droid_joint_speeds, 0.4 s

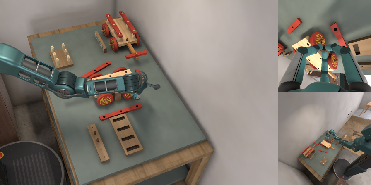R joints 23 50 56 48 -84 138, 643 -104 911, 0 34 -94, -87 -47 -17, 11, tips 0 -15 153, 11 6 151, -12 7 153. Torso joints 632. Base. Camera 235 -985 2040, 29 58 -76, 92 -37 7

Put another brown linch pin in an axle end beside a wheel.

[-0.04, 0.06, -0.20, 0.03, 0.08, -0.11, 0.95, 0.000, 0.000, 0.000, 0.002, 0.001, 0.000, 0.000, 0.000, 0.000, 0.000, 0.000, 0.000, 0.000]
